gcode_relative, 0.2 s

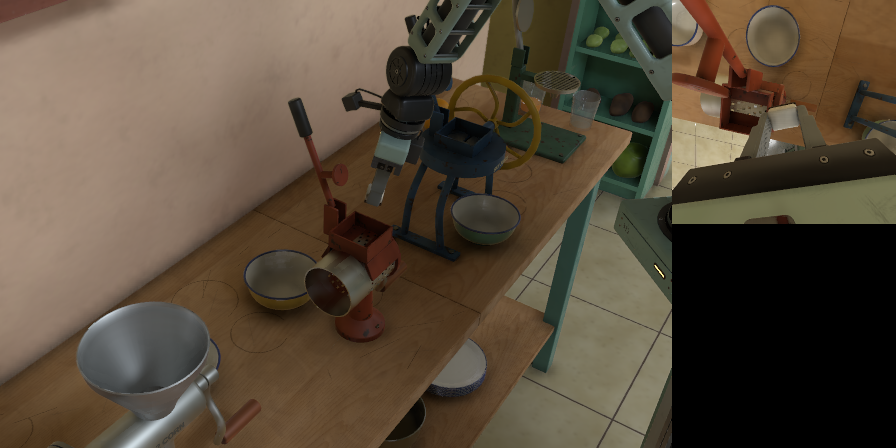R 594 -444 255, 22 -7 -97, -35 -94 -1, 36. Camera 846 587 956, -14 -80 -59, -99 16 2

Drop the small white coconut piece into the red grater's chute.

G91 G1 X6.9 Y18.7 Z2.8 A-0.3 B-0.3 C-7.6 S30.0
